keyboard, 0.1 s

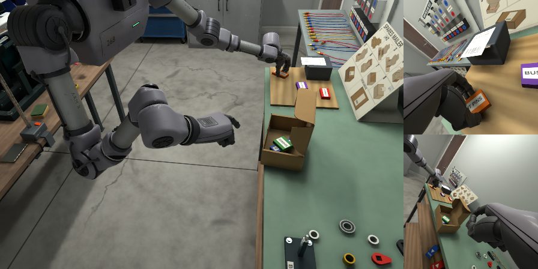R 25 523 543, 29 94 18, 79 -34 51, 0, tips 33 78 94, 26 110 121, 5 40 64, -11 38 59, -27 37 54. L 375 790 1329, 0 100 0, -74 0 -67, 36, tips 15 -19 124, 23 -71 125, 5 -70 125, -12 -41 56, -27 -39 52. Base. Camera 1660, -4 67 74, 100 5 0

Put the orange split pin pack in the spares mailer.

L> r2 x15
